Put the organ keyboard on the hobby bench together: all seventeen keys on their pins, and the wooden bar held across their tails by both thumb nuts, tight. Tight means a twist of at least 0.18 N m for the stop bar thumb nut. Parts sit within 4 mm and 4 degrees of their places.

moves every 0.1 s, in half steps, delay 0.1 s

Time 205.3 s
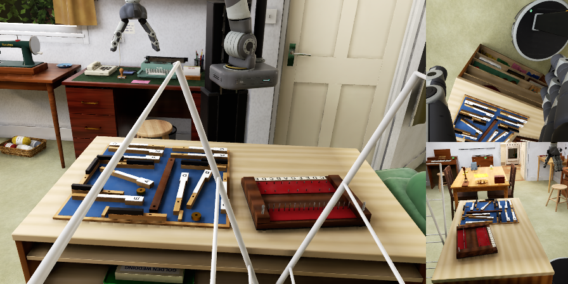C525 R420559637500600500593500536152t500408676i530590678m500590678r470590678e514463648

hold
B503500495
B509500483
B518499467
R501500498 B526499453
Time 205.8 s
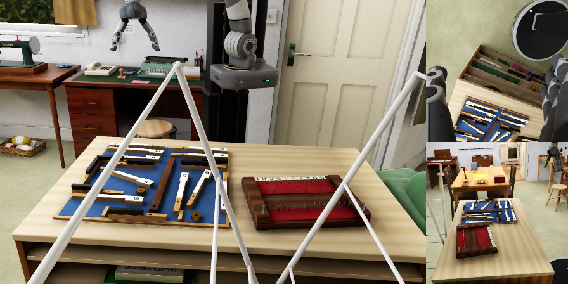C525 R420559638500600500595500533152t500408676i530590678m500590678r470590678e514463647

R500500500 B532498443
B535498435
B537498433
B536498436
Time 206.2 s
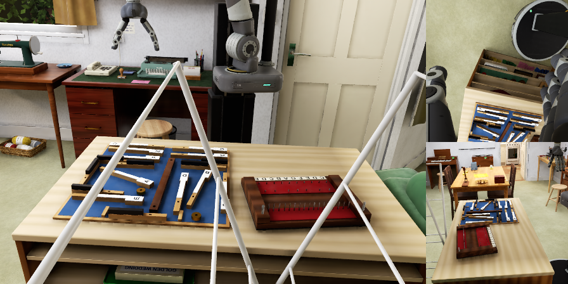C525 R419559645500600500599500515152t500408676i530590678m500590678r470590678e514463637

B532498441
B526498451
B519499465
B511499481
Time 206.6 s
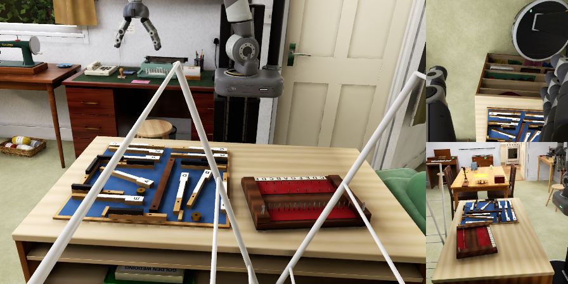C525 R420559652500600500600500497152t500408676i530590678m500590678r470590678e512463627

hold
R500500500
hold
hold
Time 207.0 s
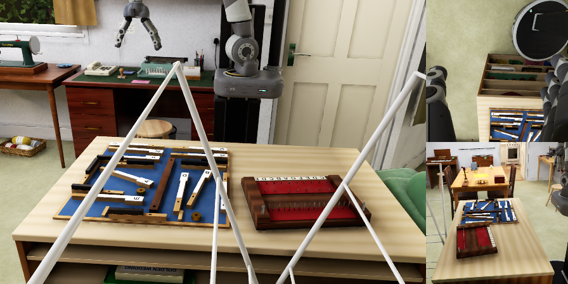C525 R420559652500600500600500496152t500408676i530590678m500590678r470590678e511463625

B500500500
Ri500505498r500505498
Ri500516492r500516492
Ri500522488r500522488
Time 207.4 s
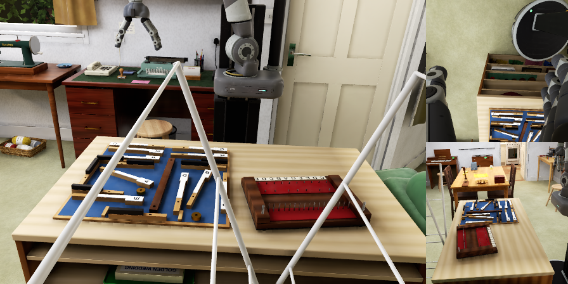C525 R420559652500600500600500496152t500408676i530593677m500590678r470593677e511463625

Ri500523486r500523486
Ri500516489r500516489
Ri500513490r500513490
hold
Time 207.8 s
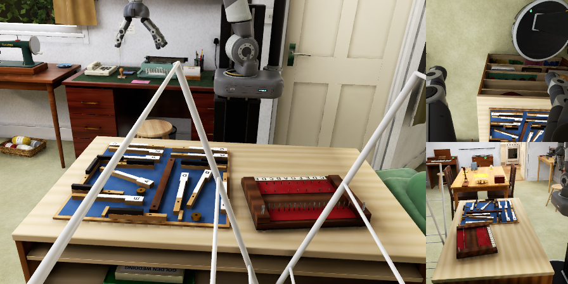C525 R420559652500600500600500496152t500407676i530618662m500590678r470618662e511463625

hold
R500496496500498500500t500503500i500502498m500497500r500502498
R500494485500496500500t500505500m500495500
R501496463500490500500
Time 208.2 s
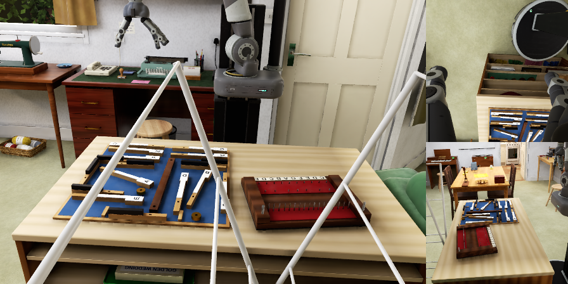C525 R420559651500600500600500497152t500409676i530624657m500588678r470624657e511463625

R503498440500484500500t500504500m500496500
R502500418500476500500t500504500m500496500
R502500402500472500500t500504500m500496500
R501500393500470500500t500501500m500501500
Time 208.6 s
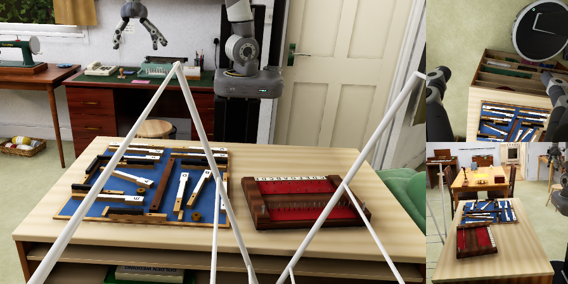C525 R420559636500600500599500511144t500415676i530625657m500582679r470625657e514462624

R502500392500470500500t500505501i500497502m500490502r500497502
R501500393500470500500t500501499i500501500m500499499r500501500
R501500393498470499500t500505502i500499502m500491502r500499502
R501500393498470499500t500499499i500502499m500504498r500502499
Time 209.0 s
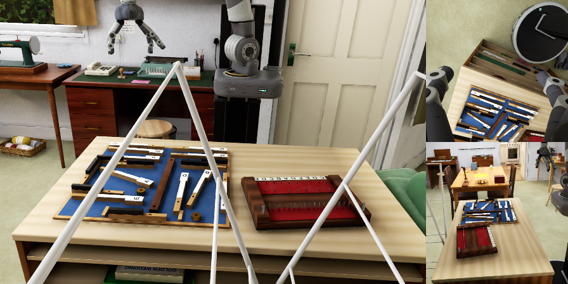C525 R421558613500600501594500534136t500418677i530624657m500577679r470624657e516462621

R501500393500472500500m500504499
R502500392500470500500
R501500393498470499500
R501500393497470501500
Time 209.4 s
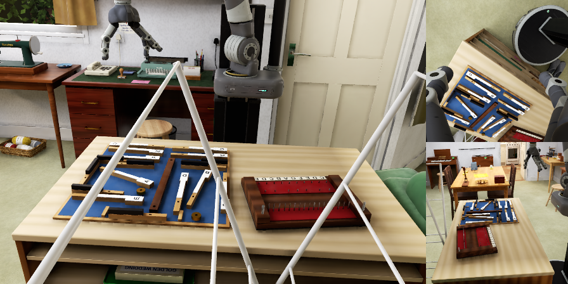C525 R421559588500600501584499555140t500417676i530625657m500580678r470625657e513463615

R501500393497470501500
R501500393498470499500e474512471
R501500393500470500500e470516469
R501500395499472502500
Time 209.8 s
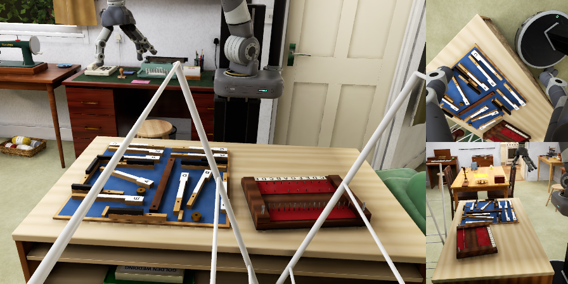C525 R421559564500600501569499573140t500417676i530625657m500580678r470625657e508466608

R501500393497470501500
R502500392498470499500
R501500393498470499500
R501500393497470501500
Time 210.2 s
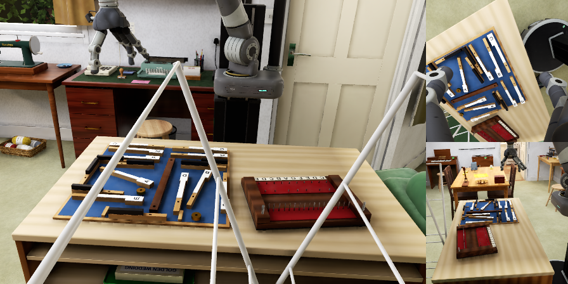C525 R421558541501600501550499587140t500417676i530625657m500580678r470625657e501471599

R503500394499470502500
R501500393499470502500
R500502393497470501500
R501502395498472499500e464554443
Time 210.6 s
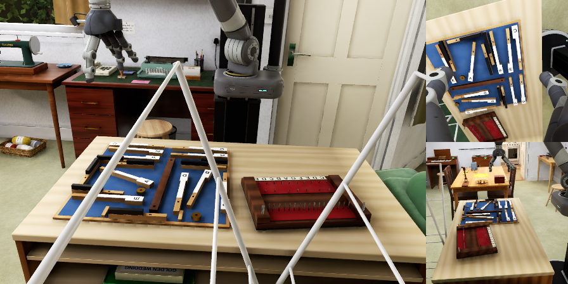C525 R422558516500600501528499596140t500417676i530625657m500580678r470625657e494479586

R501500400500472500500e465562441
R501500413497476501500e471560441
R503500429497482501500
R502498457497488501500
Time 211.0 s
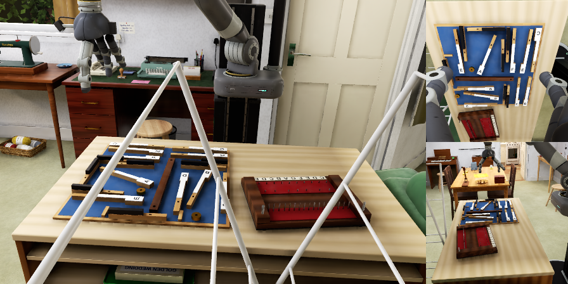C525 R422559496500600501509499600140t500417676i530625657m500580678r470625657e487493572

R497500481
R498500495500498500500
hold
hold
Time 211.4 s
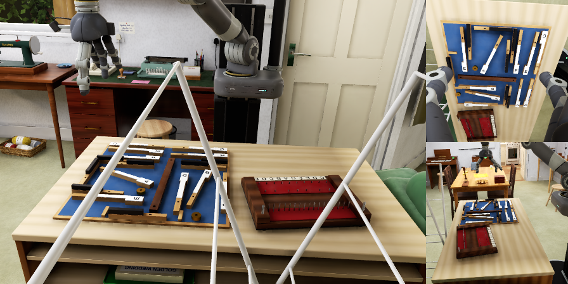C525 R422558491500600501504499600140t500417676i530625657m500580678r470625657e485499567

hold
R501502503t500506500m500496500
R502506505t500514500m500488500
R503506508t500512500
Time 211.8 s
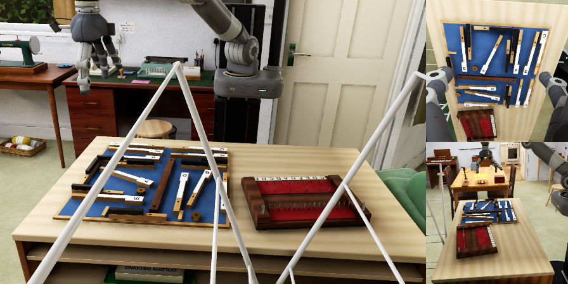C525 R422559492500600501504499600134t500420676i530625657m500578678r470625657e485499567

R504506511t500508500m500489500
R509516519t500504500m500488500
R514524528500502500500t500504500m500488500
R516526533t500506500m500488500
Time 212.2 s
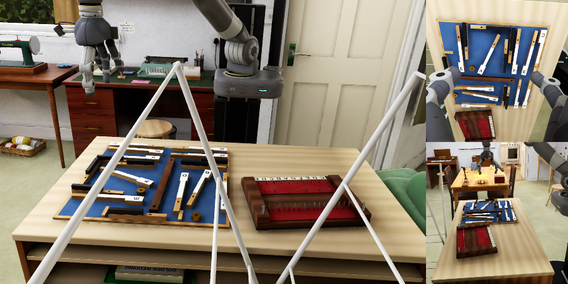C525 R424562495500600501505499600109t500430676i530625657m500562678r470625657e486495570

R517528536502502501500t500508500m500488500
R519530541t500509500m500488498
R521532547503502499500t500509500m500488493
R523532552503502499500t500509500m500488487
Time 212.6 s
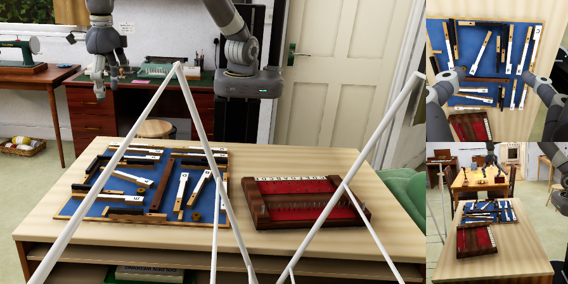C525 R428569504500600501506499600086t500438676i530625657m500547677r470625657e491486576

R524534550503502499500t500509500m500488485
R524534550503502499500t500509500m500489489
R524534550503502499500t500511494m500490495
R522532549502502501500t500512489m500491498e511478529
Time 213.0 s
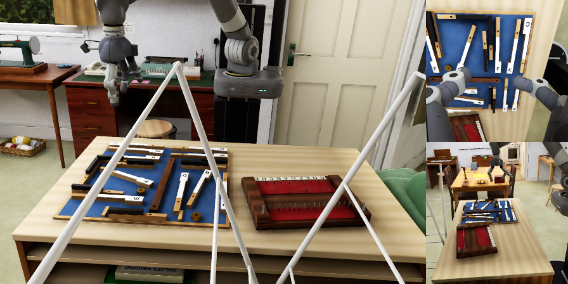C525 R433577515501600503508497600060t500448676i530625657m500532661r470625657e495480583

R521532547502502501500t500512484m500487499
R518534543503502499500t500512486m500494499
R516534538503502499500t500509492m500495500
R515534531t500507496m500496500
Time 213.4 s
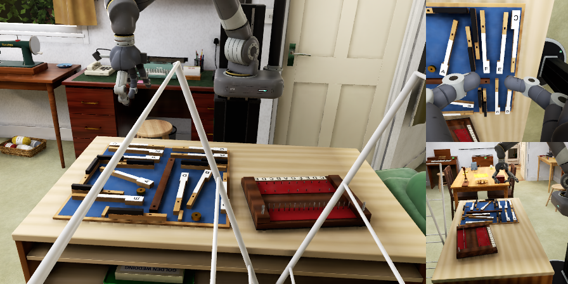C525 R437584525501600504509496599033t500465659i530625657m500521660r470625657e498476589

R513532525502502501500t500505499
R509534519t500505501
R506534511t500508501
R505534509t500506501
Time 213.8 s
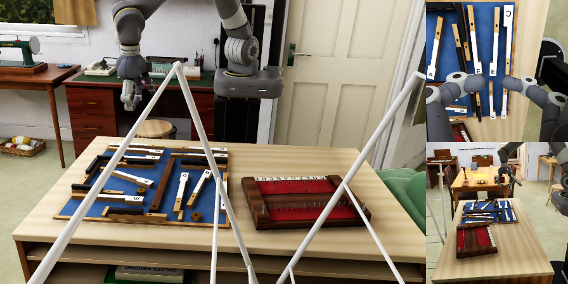C525 R440592530500600505510495599023t500471658i530625657m500517660r470625657e499474590

R504534506t500506500
R501534503t500505500
R500534500t500501499m500498499
R500534500t500503498i500498502m500494497r500498502
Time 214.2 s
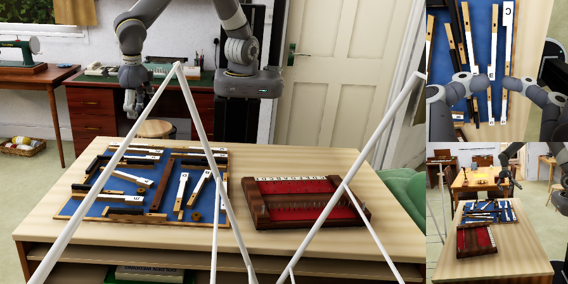C525 R440599531500600505510495599016t500478658i530625657m500517660r470625657e497476588

R500534500t500501499i500499500m500499499r500499500
R500534500t500503499i500498502m500497499r500498502
R500534500t500501501i500502498m500504502r500502498
R500534500t500501501i500505496r500505496e484512493
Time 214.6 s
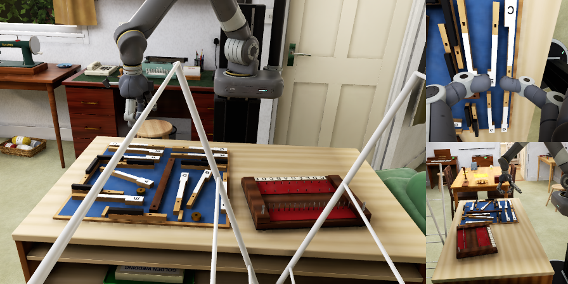C525 R440607531501600505510495599011t500480657i530621660m500514658r470621660e495479585

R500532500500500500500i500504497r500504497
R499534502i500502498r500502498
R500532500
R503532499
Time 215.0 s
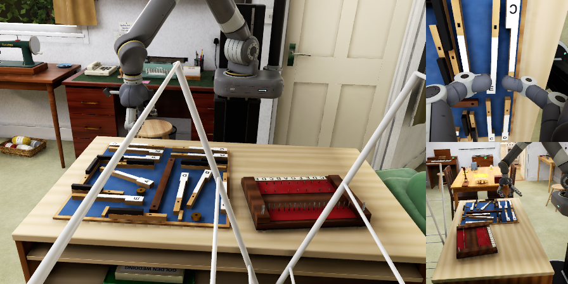C525 R440615531501600505510495599014t500480658i530624658m500517660r470624658e491482583

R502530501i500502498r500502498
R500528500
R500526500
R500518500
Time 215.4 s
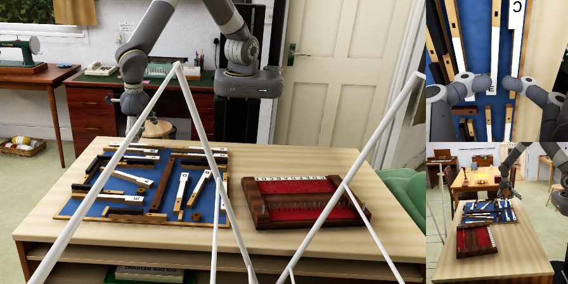C525 R440622531501600505510495599014t500480658i530623659m500517660r470623659e489484580

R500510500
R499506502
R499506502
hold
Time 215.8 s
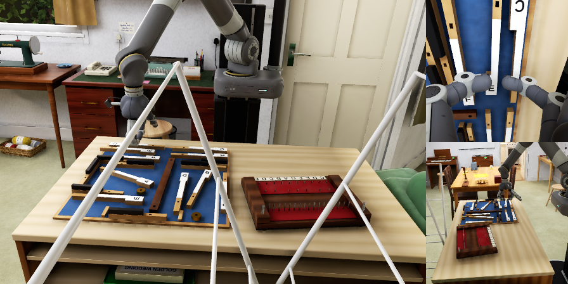C525 R440624531501600505510495599014t500480658i530623659m500517660r470623659e488486579

hold
hold
R494500499
R487500499
R475500502
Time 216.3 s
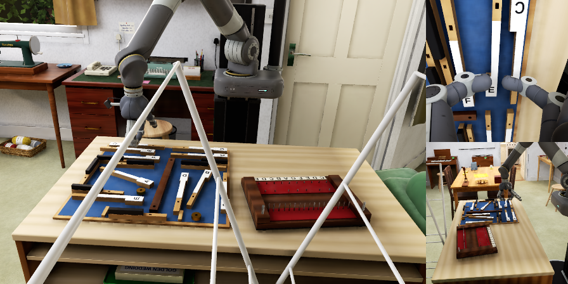C525 R439624531501600505510495599014t500480658i530623659m500517660r470623659e488486579

R466500502
R471504500
R482508501
R491506500
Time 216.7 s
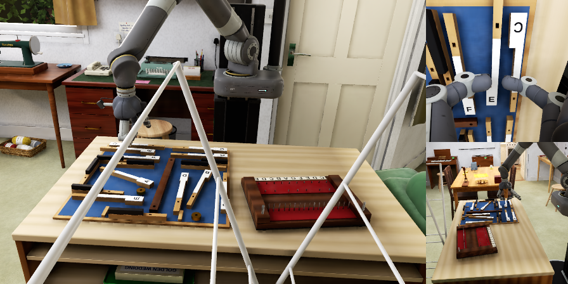C525 R433625531501600505510495599014t500480658i530623659m500517660r470623659e485488579

hold
hold
hold
R503508499500498500500e493504501
R503516499e489508500
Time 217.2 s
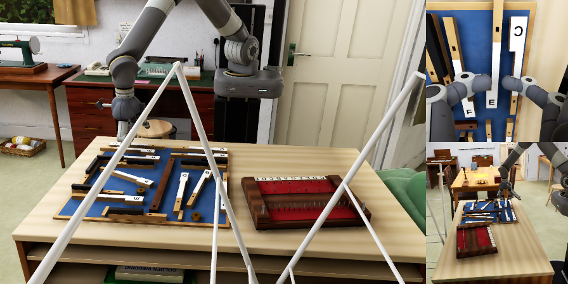C525 R433626531501600505510495599014t500480658i530623659m500517660r470623659e484489578

R500520500
R500520500
R500516500
R500510500
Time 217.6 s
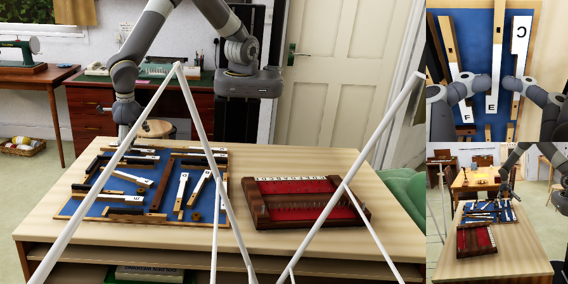C525 R433630531501600505509495599014t500480658i530623659m500517660r470623659e482491578

R500506500
R502504501
hold
hold
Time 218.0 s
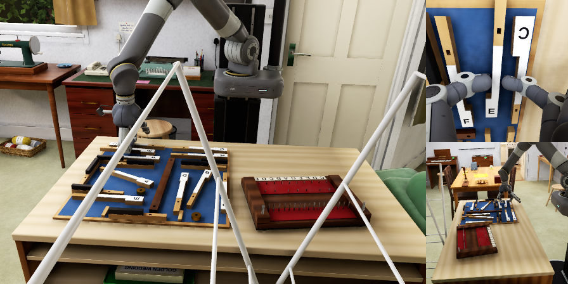C525 R433631531501600505509495599014t500480658i530623659m500517660r470623659e482492577

hold
Rt500505500i500502498m500495500r500502498
hold
Rt500505500m500495500
Rt500504500m500495500
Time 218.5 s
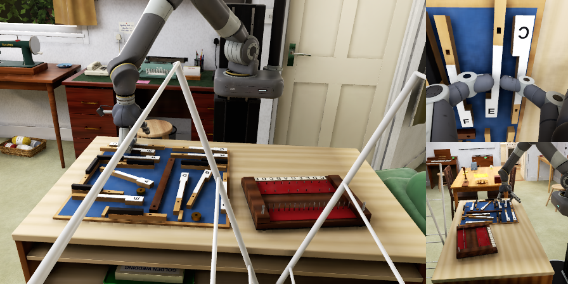C525 R433631531501600505509495599006t500484658i530622659m500513660r470622659e482492577

Rt500499500m500499500
Rt500501498i500502498m500496497r500502498
Rt500503497i500498502m500493495r500498502
Rt500504497i500494505m500492495r500494505
R500498500i500492506r500492506
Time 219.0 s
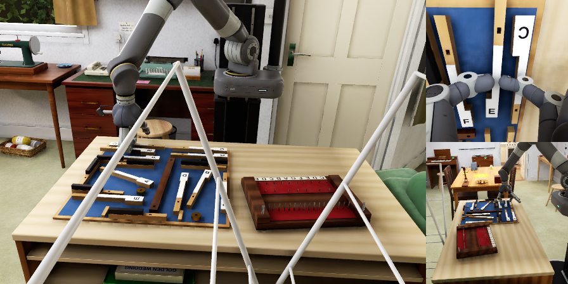C525 R433631531501600505509495599005t500484658i530621661m500512660r470621661e482492577

R501494498t500505497i500492506m500491495r500492506
R501486498i500494504r500494504
R500478500i500498501m500491496r500498501
R499470502
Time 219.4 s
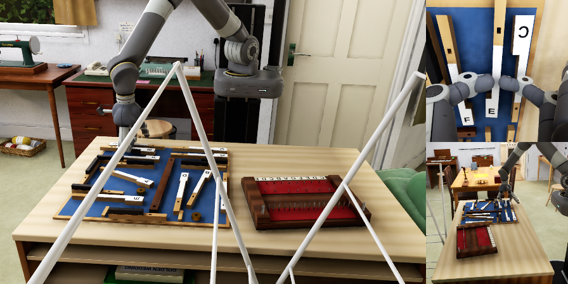C525 R433630531501600505509495599005t500484658i530608670m500512660r470608670e482491578

R500466500
R500470500
R500476500
R500486500
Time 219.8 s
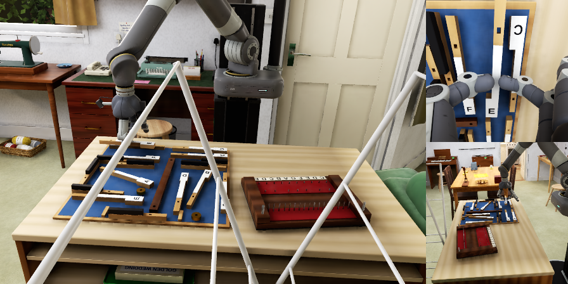C525 R433623531500600505509495599005t500484658i530603673m500512660r470603673e485488580

R500494500t500506497i500504497r500504497
hold
hold
hold
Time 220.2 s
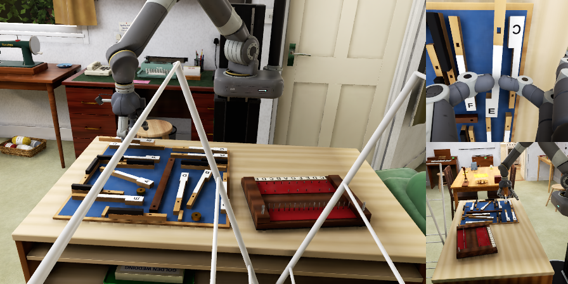C525 R433621531501600505509495599005t500484658i530602674m500512660r470602674e485487580

Ri500503499m500491495r500503499
hold
hold
Ri500504498r500504498
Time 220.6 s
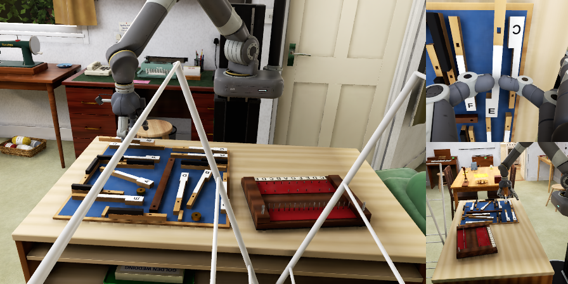C525 R433621531501600505509495599005t500484658i530603673m500512660r470603673e485487580

Ri500506496r500506496
hold
Ri500504497r500504497
hold
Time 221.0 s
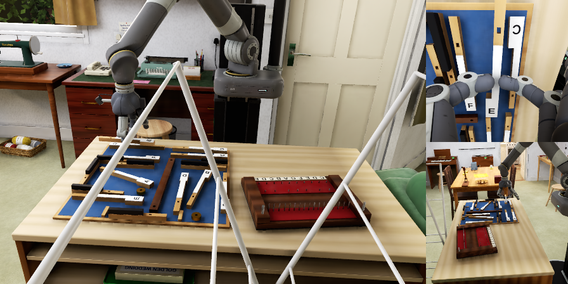C525 R433621531501600505509495599005t500484658i530608670m500512660r470608670e485487580

hold
R500492500i500513490r500513490
R503482499i500513490r500513490
R511464494500494500500i500512490r500512490
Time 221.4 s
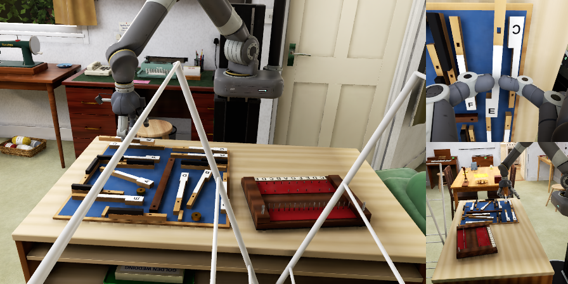C525 R433620531501600505509495599005t500484658i530616664m500512660r470616664e486487580

R524454485500488500500i500507493r500507493
R546464470500480500500e524482506
R567482458503470499500e525488498
R581494446501464498500
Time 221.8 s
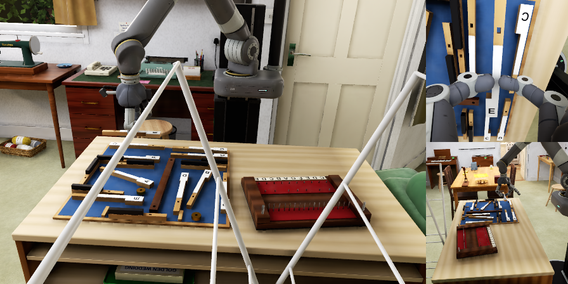C525 R441612526500600505497495600005t500484658i530625656m500512660r470625656e490483582

R588498441501460498500
R590500441501458498500
R590500441499458497500
R591500442499458497500
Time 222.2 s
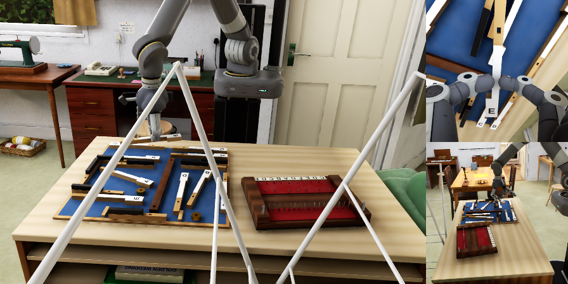C525 R460612513499600506466494594005t500484658i530626655m500512660r470626655e497482578

R591500442498460499500e521504478
R590500440498460499500e517508477
R588500441499458497500e518510473
R590498441499458497500e521512472
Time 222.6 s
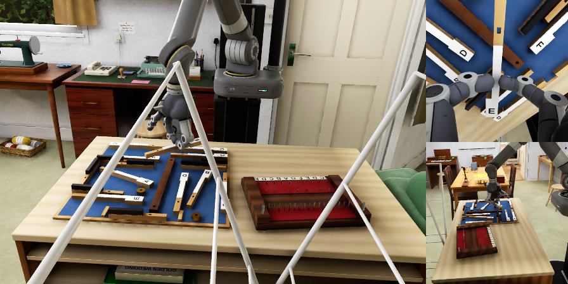C525 R480612500499600505438495578005t500484658i530626655m500512660r470626655e502483573

R590498441498460499500e522514470
R590500441498460499500e521518468
R590500441497460497500
R590500441497458497500
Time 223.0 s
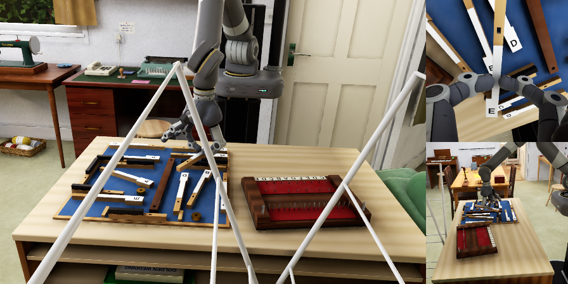C525 R500612487498600504416497555005t500484658i530626655m500512660r470626655e507486566

R590500441498458499500
R590500441498460499500
R590500441496460498500
R590500441496460498500e523534462
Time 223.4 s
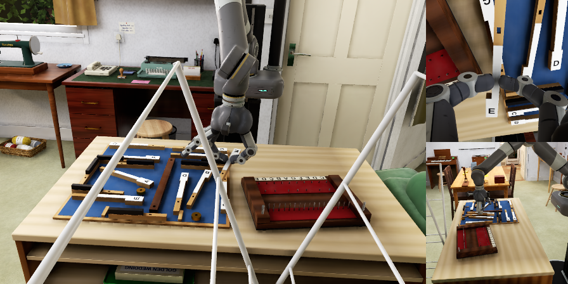C525 R520612474498600502403498525005t500484658i530626655m500512660r470626655e513492558

R586500444499460497500
R574500452499466497500
R558500462496474498500
R537502477496484498500
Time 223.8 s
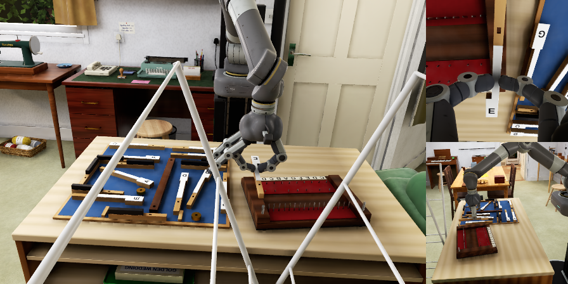C525 R538612462499600501400499497005t500484658i530626655m500512660r470626655e519500549

R516504488498492499500
R504504495
hold
R499500502
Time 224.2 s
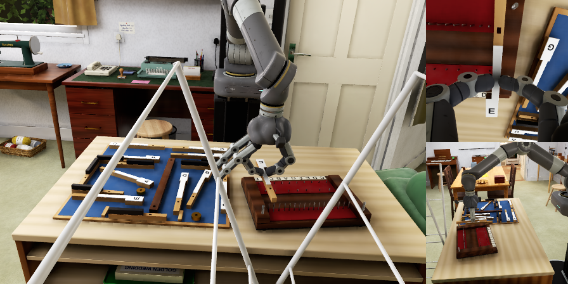C525 R542613459500600500400500492005t500484658i530626655m500512660r470626655e521502547

hold
hold
R503504499500498500500
R508510501
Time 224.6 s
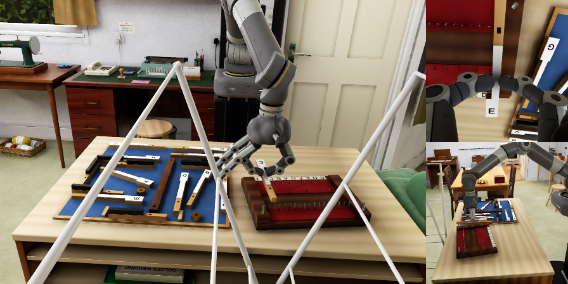C525 R542613459500600500400500491005t500484658i530626655m500512660r470626655e521502547

R517522501501500503500
R522530501501500503500
R517526501499498502500
R508514501499498502500
